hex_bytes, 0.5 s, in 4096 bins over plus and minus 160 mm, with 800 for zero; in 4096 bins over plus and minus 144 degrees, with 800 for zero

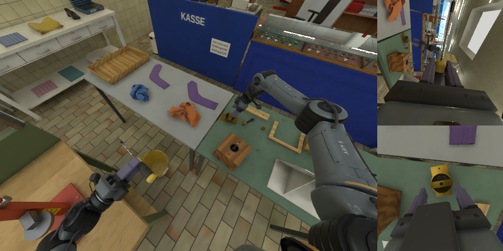R 306 671 532, -25 96 8, 32 0 95, 70. L -180 446 121, 64 -9 76, -6 -100 -6, 27. Base. Camera 777, 0 85 53, 100 0 0

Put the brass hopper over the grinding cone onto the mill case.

80C7FE7FB7FD7FF7FF0AF800800800800800800FFF800800800
